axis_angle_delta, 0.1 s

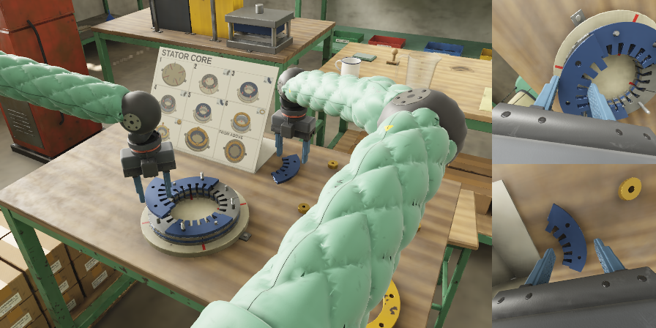R 978 -30 50, -1 0 -100, -8 -100 0, 66. L 631 176 96, 0 0 -100, 65 -76 0, 49. Base. Camera 50 -356 677, 74 38 -56, 43 -90 -3

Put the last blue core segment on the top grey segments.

right position: -0.3 0.3 -1.8; rotation: -0.01 0.02 1.00 3.5
left position: -0.1 0.0 -1.2; rotation: -0.58 -0.40 -0.70 0.3; gripper: 3.9
